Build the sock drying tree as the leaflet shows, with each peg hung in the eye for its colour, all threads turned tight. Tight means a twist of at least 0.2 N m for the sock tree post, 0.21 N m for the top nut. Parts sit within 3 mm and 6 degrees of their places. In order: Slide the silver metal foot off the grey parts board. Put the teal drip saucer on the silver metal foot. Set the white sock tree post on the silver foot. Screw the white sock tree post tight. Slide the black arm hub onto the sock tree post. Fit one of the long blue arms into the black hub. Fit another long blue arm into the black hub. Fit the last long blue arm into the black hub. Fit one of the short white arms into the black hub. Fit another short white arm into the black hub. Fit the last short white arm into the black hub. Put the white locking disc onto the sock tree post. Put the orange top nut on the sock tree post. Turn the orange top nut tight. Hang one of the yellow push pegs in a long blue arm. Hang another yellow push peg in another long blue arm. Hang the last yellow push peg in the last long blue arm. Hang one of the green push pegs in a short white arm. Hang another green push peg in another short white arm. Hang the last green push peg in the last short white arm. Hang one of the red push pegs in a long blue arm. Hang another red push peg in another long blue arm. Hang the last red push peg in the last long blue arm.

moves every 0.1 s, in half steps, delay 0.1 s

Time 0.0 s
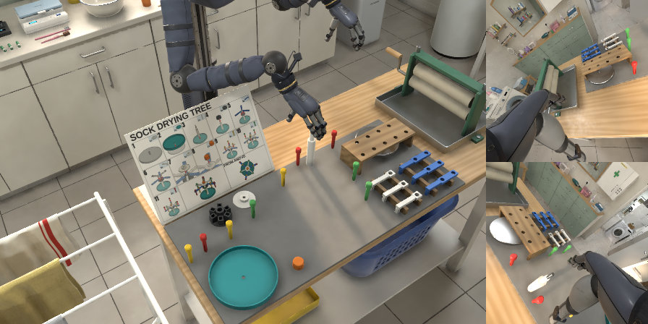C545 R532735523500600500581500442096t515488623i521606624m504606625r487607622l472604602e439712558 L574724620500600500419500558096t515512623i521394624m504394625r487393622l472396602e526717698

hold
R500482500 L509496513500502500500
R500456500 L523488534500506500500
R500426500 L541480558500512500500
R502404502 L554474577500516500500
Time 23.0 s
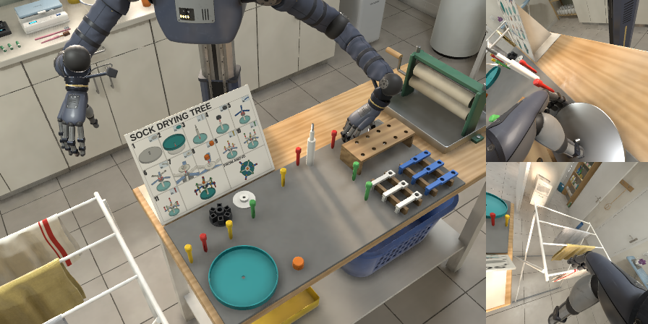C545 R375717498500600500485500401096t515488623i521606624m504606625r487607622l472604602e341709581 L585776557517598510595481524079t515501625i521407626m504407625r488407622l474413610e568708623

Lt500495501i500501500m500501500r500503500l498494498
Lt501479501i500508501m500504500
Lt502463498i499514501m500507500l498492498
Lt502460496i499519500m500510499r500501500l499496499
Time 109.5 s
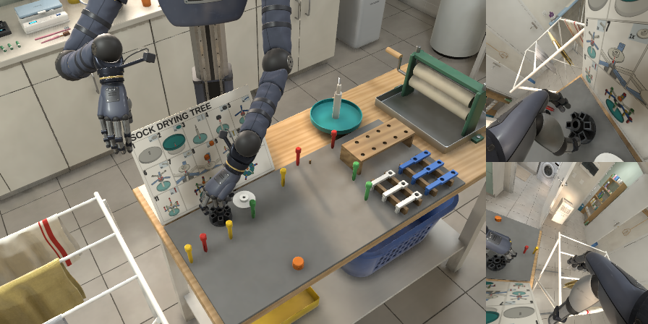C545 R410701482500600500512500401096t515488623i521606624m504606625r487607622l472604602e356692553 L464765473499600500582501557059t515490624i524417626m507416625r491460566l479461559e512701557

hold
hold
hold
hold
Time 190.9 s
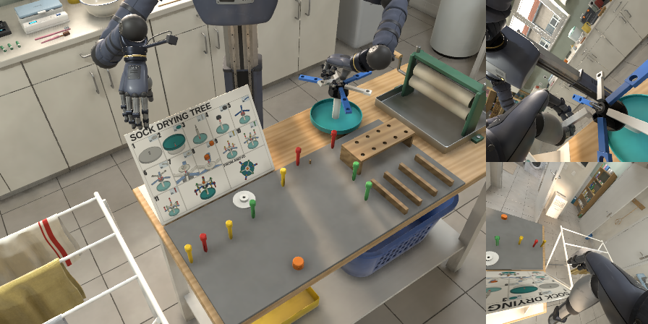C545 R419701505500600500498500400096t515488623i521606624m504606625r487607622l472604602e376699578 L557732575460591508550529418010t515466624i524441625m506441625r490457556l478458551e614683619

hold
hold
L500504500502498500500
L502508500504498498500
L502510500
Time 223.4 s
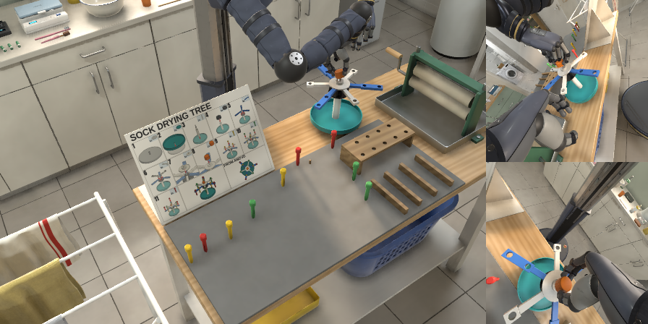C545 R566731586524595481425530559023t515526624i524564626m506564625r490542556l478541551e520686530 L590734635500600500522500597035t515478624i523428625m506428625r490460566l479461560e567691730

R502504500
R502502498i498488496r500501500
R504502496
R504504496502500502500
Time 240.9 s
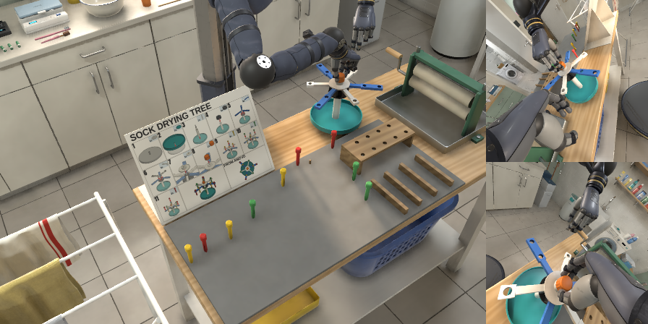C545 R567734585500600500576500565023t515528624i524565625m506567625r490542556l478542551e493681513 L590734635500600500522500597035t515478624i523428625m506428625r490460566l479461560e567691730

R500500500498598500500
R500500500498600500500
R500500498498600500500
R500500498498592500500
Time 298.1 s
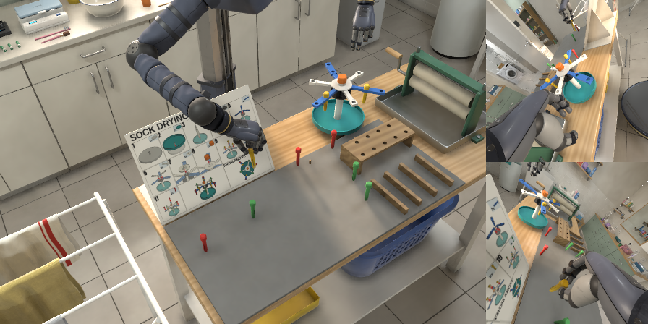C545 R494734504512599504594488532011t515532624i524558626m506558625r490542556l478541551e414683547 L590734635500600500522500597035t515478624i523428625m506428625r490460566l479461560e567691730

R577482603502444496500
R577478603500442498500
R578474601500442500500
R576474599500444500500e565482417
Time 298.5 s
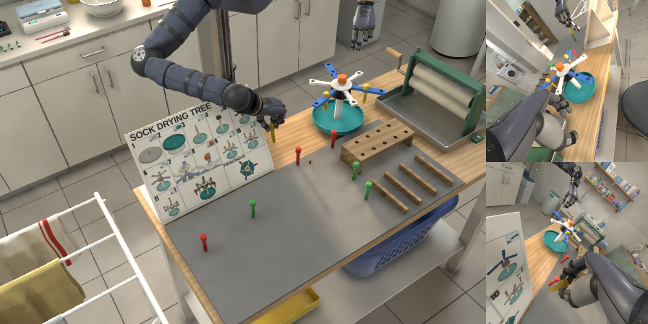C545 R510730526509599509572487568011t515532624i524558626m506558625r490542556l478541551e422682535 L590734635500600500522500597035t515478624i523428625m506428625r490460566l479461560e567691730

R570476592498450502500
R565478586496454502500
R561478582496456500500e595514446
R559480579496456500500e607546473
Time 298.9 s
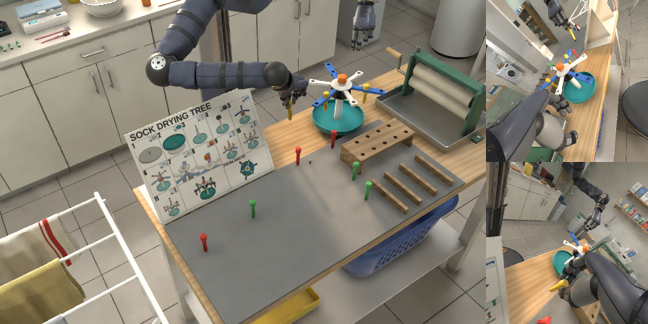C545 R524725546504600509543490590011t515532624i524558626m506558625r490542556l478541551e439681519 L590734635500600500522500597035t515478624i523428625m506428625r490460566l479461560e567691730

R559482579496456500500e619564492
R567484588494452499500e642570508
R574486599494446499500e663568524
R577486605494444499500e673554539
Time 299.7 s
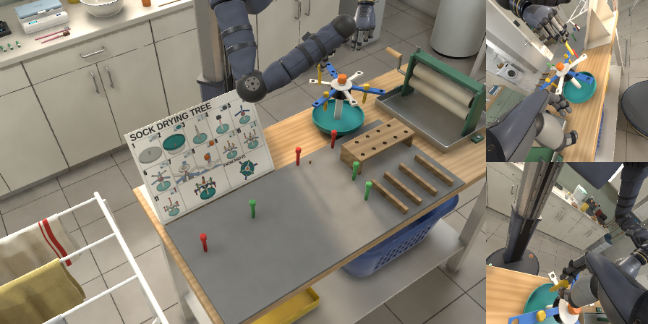C545 R554720587499600501468499595011t515532624i524558626m506558625r490542556l478541551e506696529 L590734635500600500522500597035t515478624i523428625m506428625r490460566l479461560e567691730

R561492588500452498500e624454549
R543504562500468498500e581466539
R523516534500484498500e536488525
R507516511502494498500
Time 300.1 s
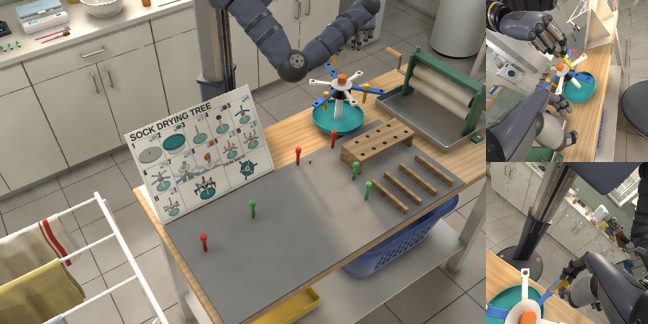C545 R565720603500600499441500581011t515532624i524558626m506558625r490542556l478541551e524689538 L591734635500600500522500597035t515478624i523428625m506428625r490460566l479461560e567691730

hold
R498500498
hold
R500500502500500500500
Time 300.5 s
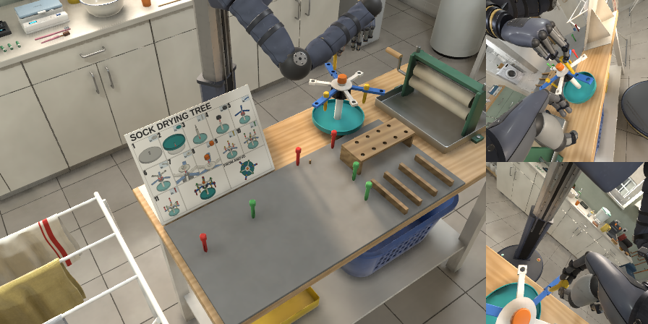C545 R565721603500600500440500580011t515532624i524558626m506558625r490542556l478541551e524690538 L590734635500600500522500597035t515478624i523428625m506428625r490460566l479461560e567691730

hold
hold
R498500500
hold
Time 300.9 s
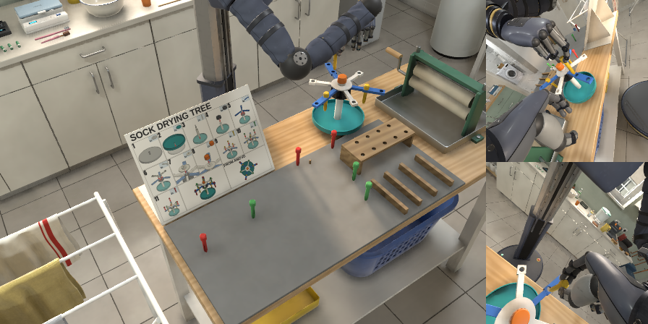C545 R565721604500600500440500580011t515532624i524558626m506558625r490542556l478541551e524690538 L590734635500600500522500597035t515478624i523428625m506428625r490460566l479461560e567691730

hold
Rt500511497r500501500
hold
R500502502500500502500
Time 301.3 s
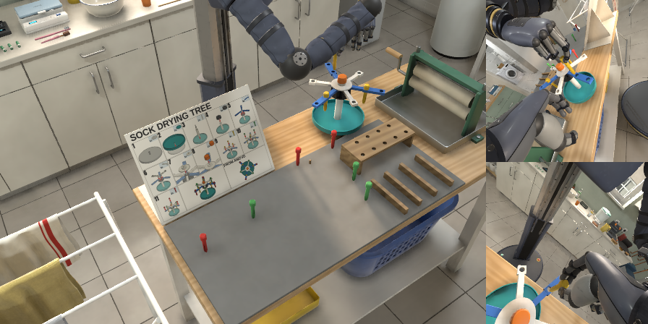C545 R565721604500600500440500580011t514532624i524558625m506558626r490543556l478541551e524690538 L590734635500600500522500597035t515478624i523428625m506428625r490460566l479461560e567691730

R500506502500500504500
R500510502502500504500
R500512502
R500512502500500502500
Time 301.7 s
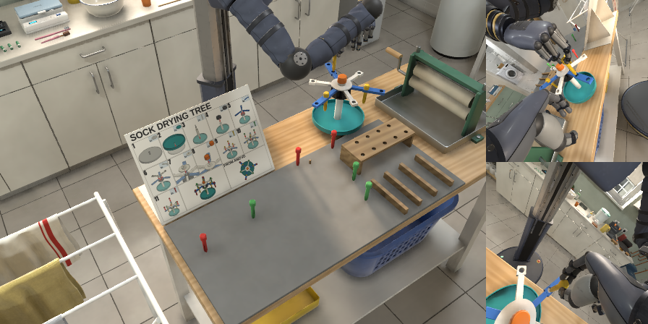C545 R565723604498600501440498580011t514532624i524558625m506558626r490543556l478541551e524690539 L590734635500600500522500597035t515478624i523428625m506428625r490460566l479461560e567691730

R500512500
R498510500
hold
hold
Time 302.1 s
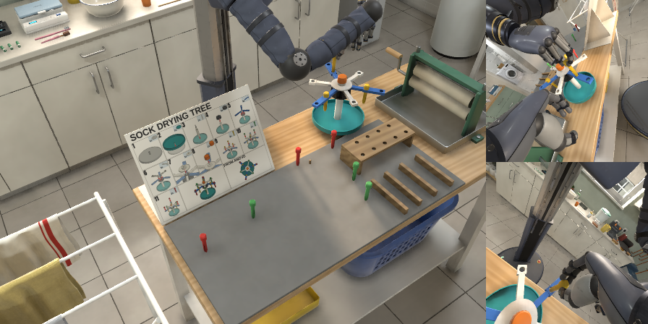C545 R565725604497600501440498580011t514532624i524558625m506558626r490543556l478541551e524691540 L590734635500600500522500597035t515478624i523428625m506428625r490460566l479461560e567691730

hold
hold
R500518500
R502540498
R500552498
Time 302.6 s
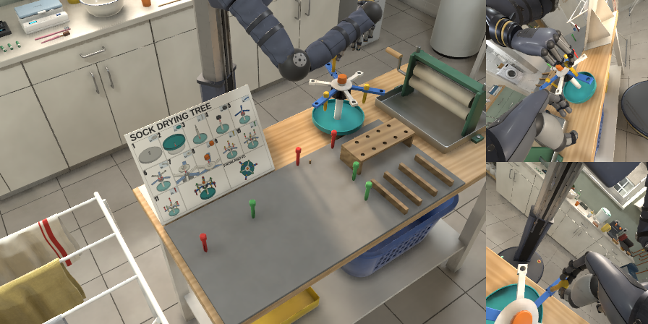C545 R565729604497600501440498580011t514532624i524558625m506558626r490543556l478541551e523692540 L590734635500600500522500597035t515478624i523428625m506428625r490460566l479461560e567691730

R500552500
R500544500500500498500
R500530500
R500514500
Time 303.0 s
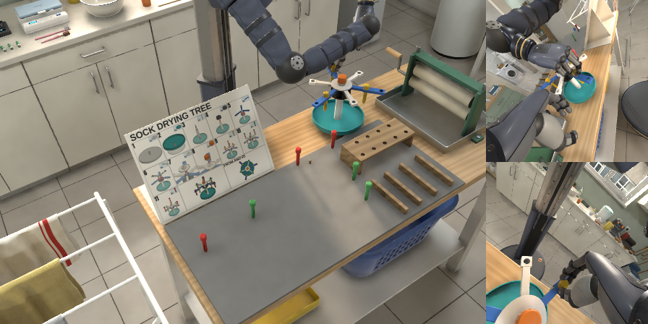C545 R565738604497600501440498580011t514532624i524558625m506558626r490543556l478541551e521695541 L590734635500600500522500597035t515478624i523428625m506428625r490460566l479461560e567691730

hold
hold
hold
Rt501511497i498493498
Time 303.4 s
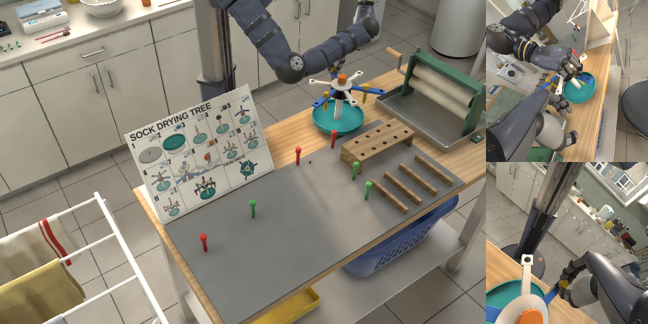C545 R565739604498600501440498580011t514532624i524558625m506558626r490543556l478541551e521695542 L590734635500600500522500597035t515478624i523428625m506428625r490460566l479461560e567691730

hold
R500498498
hold
hold
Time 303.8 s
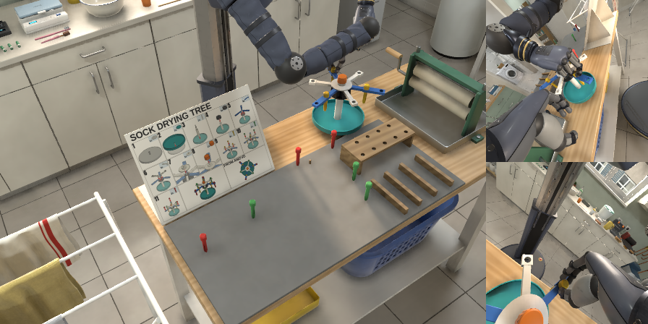C545 R565739604498600501440498580011t514532624i523558626m506558626r490543556l478541551e521695541 L590734635500600500522500597035t515478624i523428625m506428625r490460566l479461560e567691730

hold
Rt501506499i500497499m500497499
R500498500t501500500i500499500m500499500
Rt500499500i500502500m500502500
Rt500498500i499503500m500503500
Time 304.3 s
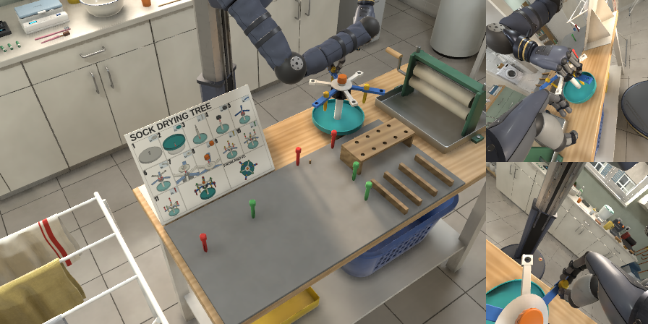C545 R565738604498600501440498580013t514531625i524559626m506559626r490543556l478541551e521695541 L590734635500600500522500597035t515478624i523428625m506428625r490460566l479461560e567691730

Rt500497500i499504500m500504500
R498494498t500493500i500509500m500509500r500499502l500499501
R498468496500502500500t500486500i500516500m500516500r500498504l501498505
R501444486500508500500t501485499i501517499m500517499r500499503l500499504
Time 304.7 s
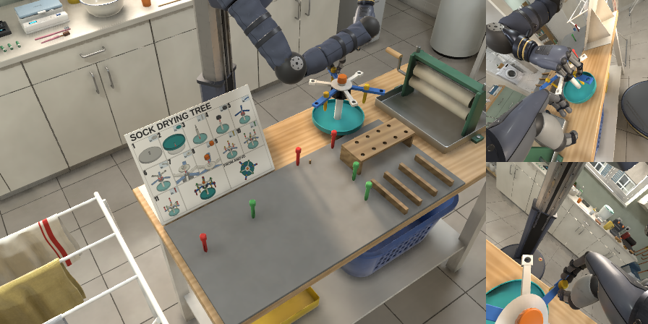C545 R565737604498600501440498580025t514526625i523566626m506566626r490542557l478541551e521694541 L590734635500600500522500597035t515478624i523428625m506428625r490460566l479461560e567691730

R504438458500522500500r500499506
R506450426500540500500t501495500l500500502
R509472396500554500500r500499505
R510494378500562500500r500500502
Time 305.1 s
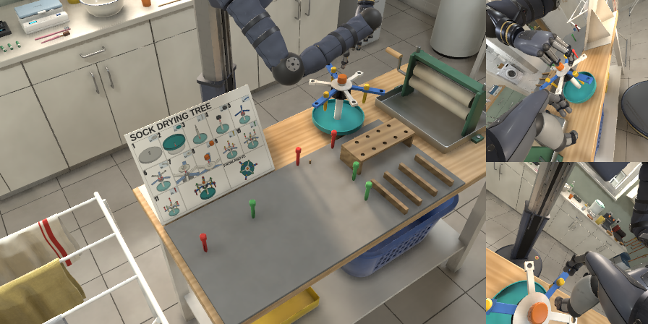C545 R567726593498600501458498591052t515513624i524580625m506580625r490541563l478540556e513691529 L590734635500600500522500597035t515478624i523428625m506428625r490460566l479461560e567691730

R511506372500566500500r500500502l501500502
R511508374500566500500
R513510375500566500500
R513516377498564500500l500500502
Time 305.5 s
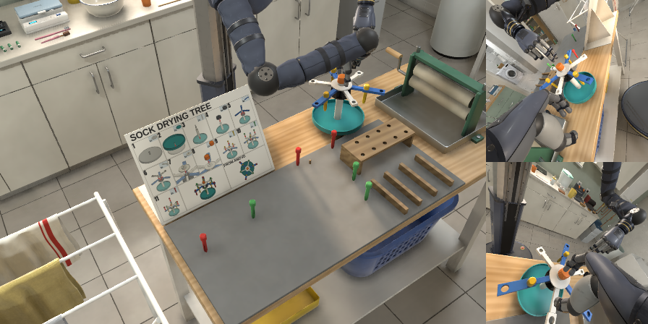C545 R569726565499600502506498600052t515513625i524580625m506581625r490540566l479539558e495688518 L590734635500600500522500597035t515478624i523428625m506428625r490460566l479461560e567691730

R513522377498562500500
R513528377498560498500
R512534379498556498500
R512540381498554500500e467488487
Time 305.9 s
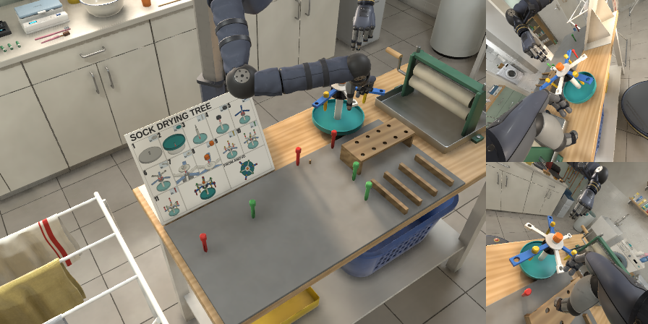C545 R572732539500600502550499586052t515513625i524580625m506581625r490540566l478539559e483686514 L590734635500600500522500597035t515478624i523428625m506428625r490460566l479461560e567691730

R512544383498552500500
R512548385498550500500
R512552387498550500500
R512554387498550500500
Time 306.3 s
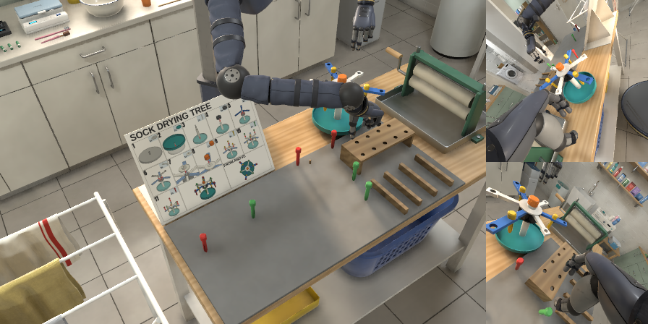C545 R574741513500600501579499561052t515513625i524580625m506581625r490540566l478539560e481685513 L590734635500600500522500597035t515478624i523428625m506428625r490460566l479461560e567691730

R512554389498548500500
R513550397498544500500
R510544425498532500500
R506536456498520500500
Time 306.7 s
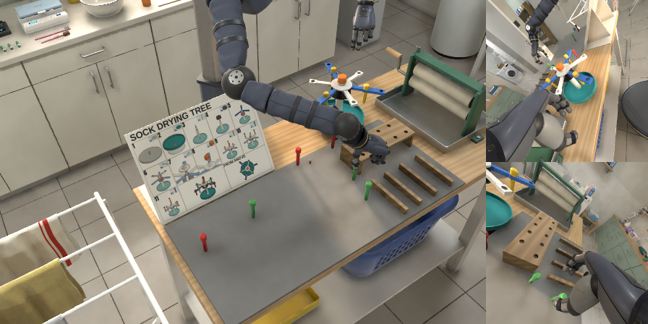C545 R576752490500600501595500531052t515513625i524580625m506581625r490540566l478539560e487687515 L590734635500600500522500597035t515478624i523428625m506428625r490460566l479461560e567691730

R504522482498510500500
hold
R502500502
hold
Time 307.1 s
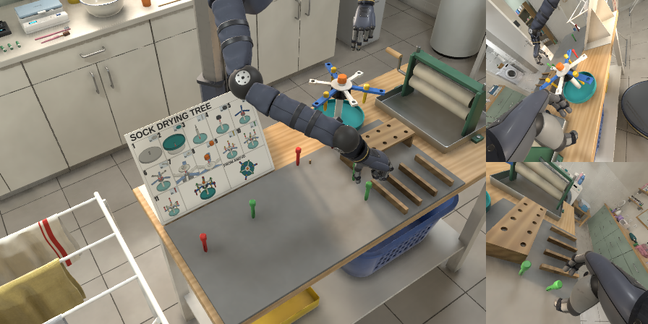C545 R576756486500600501597500524052t515513625i524580625m506581625r490540566l478539560e488688516 L590734635500600500522500597035t515478624i523428625m506428625r490460566l479461560e567691730

hold
hold
R502500500
R502500500
hold
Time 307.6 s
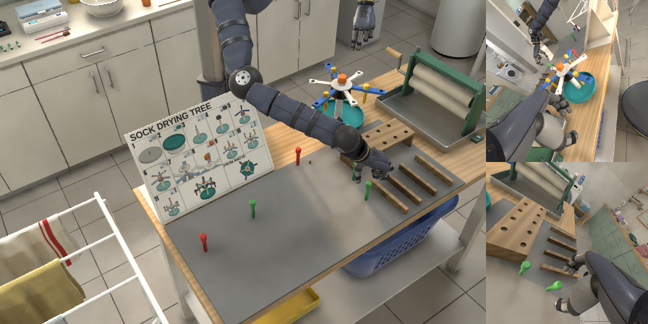C545 R577756486500600500597500525052t515513625i524580625m506581625r490540566l478539560e489688516 L590734635500600500522500597035t515478624i523428625m506428625r490460566l479461560e567691730

hold
R502516502t500508500i500491501m500492501
R502530502498498500500t500512500i500488501m500489501
R502532502t500512499i500488500m500488500
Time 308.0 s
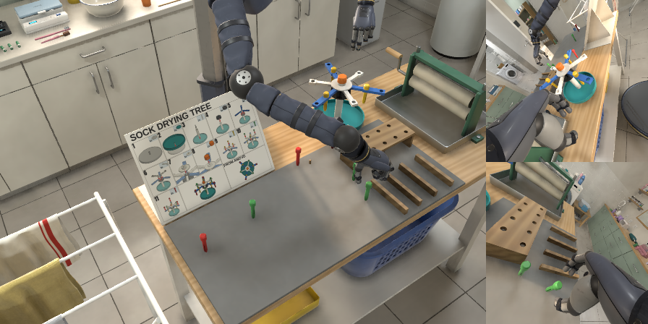C545 R577759486500600500597500525045t515516625i524576626m506577626r490540566l478539560e490689517 L590734635500600500522500597035t515478624i523428625m506428625r490460566l479461560e567691730

R500526502t500511500i500486500m500487500
R500516502t500511500i500493500m500488500
R498506500t500510500i500494500m500495500
Rt500504499i500495499m500495499
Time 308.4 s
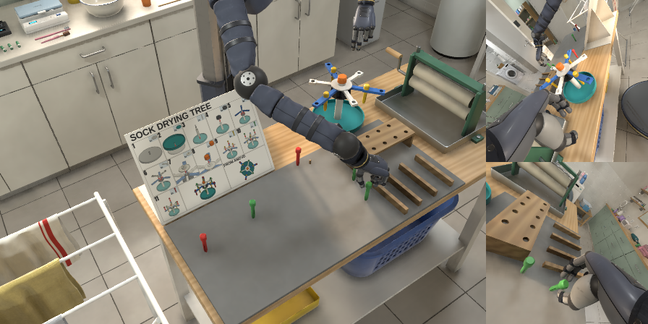C545 R577763487500600500597500525016t515531625i524562626m506561626r490540566l478539560e492690519 L590734635500600500522500597035t515478624i523428625m506428625r490460566l479461560e567691730

Ri500497499m500498499
Rt500504498i499496499m500495498r500500499l501500499
R500500500t501510497i499496499m500495498r500500497l501500497
R500482504t501512497i499496499m500494498
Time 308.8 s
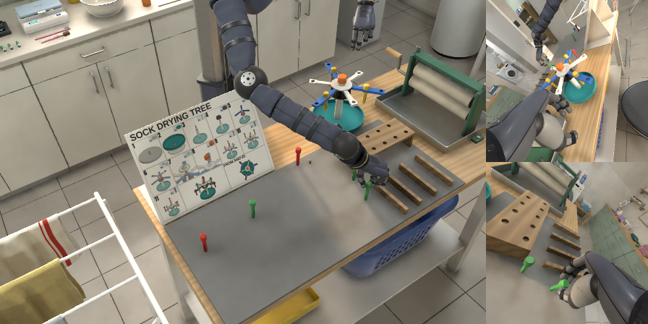C545 R577763487500600500597500525013t515532624i524560625m506560625r490540565l479539559e492690519 L590734635500600500522500597035t515478624i523428625m506428625r490460566l479461560e567691730

R499452508502498500500r500500497
R498428528502492500500i499495498r500500497l500500498
R499416562500484500500l500500498
R498414588500478500500m500494497r500500497l500501498e456474476
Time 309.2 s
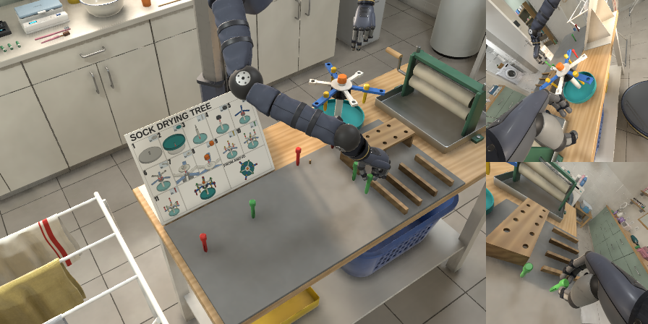C545 R577752491500600500596500529011t515533624i524559625m506559625r490540562l479540556e484687515 L590734635500600500522500597035t515478624i523428625m506428625r490460566l479461560e567691730

R498414596502476500500r500500497l501501498e468472477
R497418600502474502500
R499424602502472502500r500501497l500501498
R499432606502468500500
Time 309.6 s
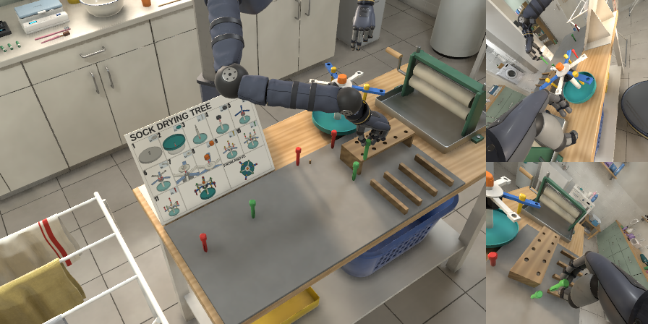C545 R577734512499600500589501546011t515533624i524559625m506559625r490540559l479541553e479682511 L590734635500600500522500597035t515478624i523428625m506428625r490460566l479461560e567691730

R498440612502466500500
R498452620502464500500r500501499l500501498
R499464624502462500500
R500474620502462500500
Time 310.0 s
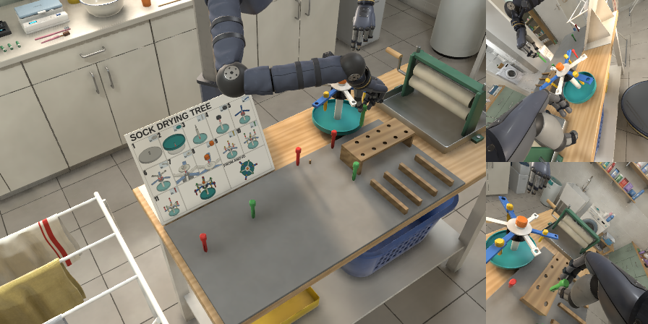C545 R576722536500600500574500567011t515533624i524559625m506559625r490542557l478542551e484683511 L590734635500600500522500597035t515478624i523428625m506428625r490460566l479461560e567691730

R499478610502464500500r499501499
R499490586500470500500
R500508552500482500500
R500516522502492500500
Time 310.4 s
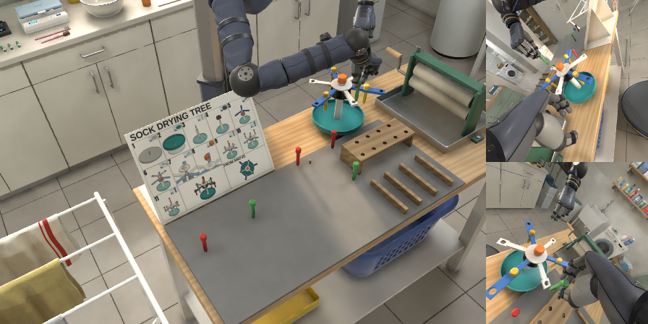C545 R576719557500600499556501583011t515533624i524559625m506559625r490542556l478542550e491686515 L590734635500600500522500597035t515478624i523428625m506428625r490460566l479461560e567691730

hold
R498502500
hold
hold
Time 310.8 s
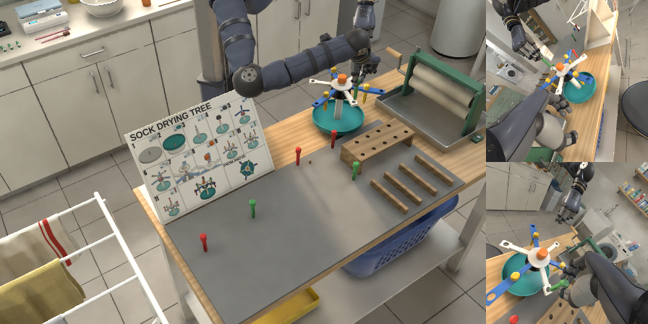C545 R576721559500600500554500584011t515533624i524559625m506559625r490542556l478542550e491686515 L590734635500600500522500597035t515478624i523428625m506428625r490460566l479461560e567691730

hold
hold
hold
hold
R496508500
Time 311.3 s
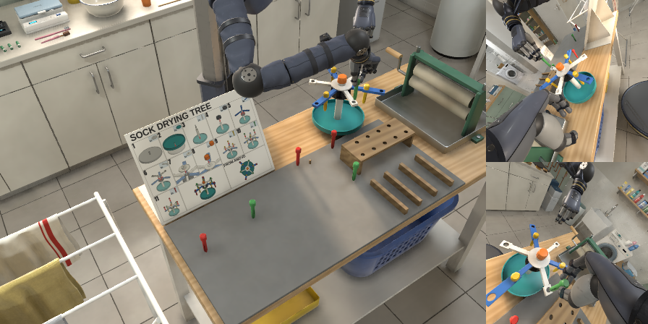C545 R576721559500600500554500584011t515533624i524559625m506559625r490542556l478542550e491686515 L590734635500600500522500597035t515478624i523428625m506428625r490460566l479461560e567691730

R496514500502500498500
R498516500
R500512500
R498512500
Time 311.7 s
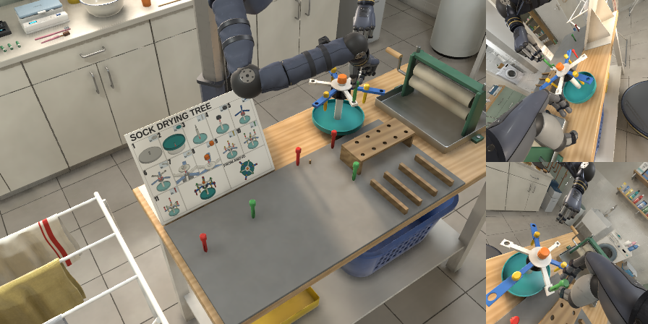C545 R576724559501600501554499584011t515533624i524559625m506559625r490542556l478542550e490687516 L590734635500600500522500597035t515478624i523428625m506428625r490460566l479461560e567691730

R500510500
R500506500
hold
hold
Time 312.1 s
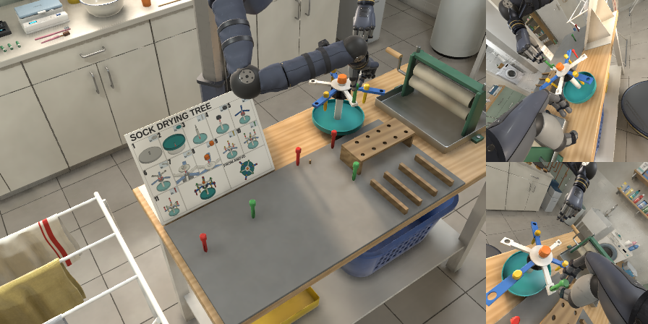C545 R575726559501600501554499584011t515533624i524559625m506559625r490542556l478542550e489688516 L590734635500600500522500597035t515478624i523428625m506428625r490460566l479461560e567691730

hold
R500518502
R500540502
R500552502
R500554500
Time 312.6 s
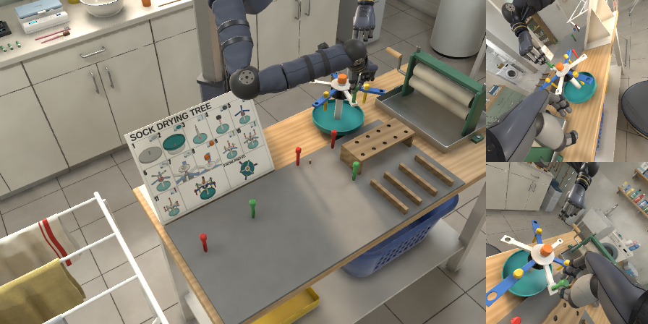C545 R575731559501600501554499584011t515533624i524559625m506559625r490542556l478542550e489690517 L590734635500600500522500597035t515478624i523428625m506428625r490460566l479461560e567691730

R500544500
R500530500
R500514500
hold
